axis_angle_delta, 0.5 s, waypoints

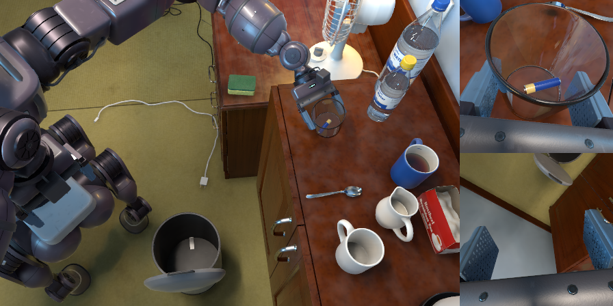R 458 32 1105, 0 0 -100, 0 100 0, 94. L 667 595 879, 84 -29 -47, -46 -84 -30, 75. Camera 817 31 1656, -31 37 -88, 77 64 0

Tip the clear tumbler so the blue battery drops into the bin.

right position: 0.0 0.0 0.0
left position: -0.1 -0.6 0.6; rotation: 0.99 -0.10 -0.12 6.3; gripper: 6.5
